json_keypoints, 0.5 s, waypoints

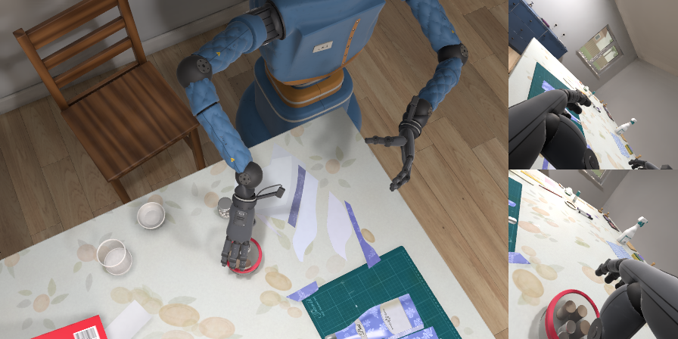R 647 -565 112, 10 -9 -99, 75 -65 13, 96, tips 17 -26 116, 30 118 116, 6 120 117, -19 119 114. L 632 -133 203, -4 -100 0, -100 4 0, 96, tips 17 25 116, 30 -119 116, 6 -120 117, -19 -120 113. Camera 1107 -733 1640, -39 17 -91, 45 90 -2
{"right": {"points": [635.1, -553.7, 230.8, 603.3, -526.7, 104.2, 689.9, -602.4, 119.5], "thumb": [16.6, -25.8, 116.0], "index": [30.5, 118.3, 115.5], "middle": [5.6, 120.0, 116.9], "ring": [-19.3, 119.3, 113.6]}, "left": {"points": [636.4, -13.3, 203.0, 574.0, -131.1, 202.7, 689.9, -135.4, 202.9], "thumb": [16.9, 25.3, 115.8], "index": [30.5, -118.5, 115.7], "middle": [5.6, -119.6, 117.2], "ring": [-19.3, -119.6, 113.1]}}

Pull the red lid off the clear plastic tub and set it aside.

{"right": {"points": [659.0, -570.9, 173.3, 617.0, -534.4, 52.2, 704.3, -610.7, 54.5], "thumb": [16.7, -26.1, 115.9], "index": [30.2, 118.9, 116.1], "middle": [5.6, 120.2, 116.9], "ring": [-19.7, 119.3, 113.7]}, "left": {"points": [636.3, -13.4, 202.9, 573.8, -131.1, 202.7, 689.7, -135.5, 203.0], "thumb": [16.9, 25.8, 115.6], "index": [30.4, -118.1, 116.2], "middle": [5.6, -119.7, 117.2], "ring": [-19.3, -119.6, 112.4]}}
